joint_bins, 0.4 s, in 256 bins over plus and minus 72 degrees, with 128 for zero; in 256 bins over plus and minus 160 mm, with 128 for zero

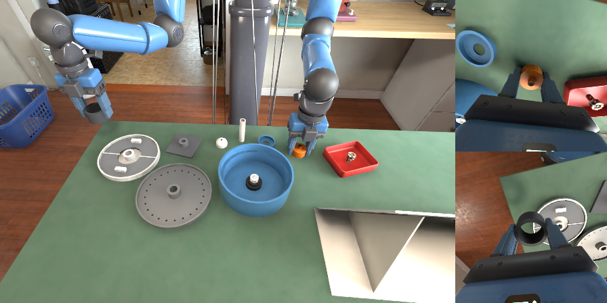R joints 35 8 104 0 -113 -35, 405 -442 119, 0 0 -100, 0 100 0, 58. L joints -10 -1 97 0 -96 10, 424 154 16, 0 0 -100, 0 100 0, 43. Torso joints 764. Base. Camera 915 -42 524, -68 -3 -73, -5 100 1

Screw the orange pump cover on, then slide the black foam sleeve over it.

128 128 128 128 128 128 135 126 131 133 128 120 172 89 128 128 128 128
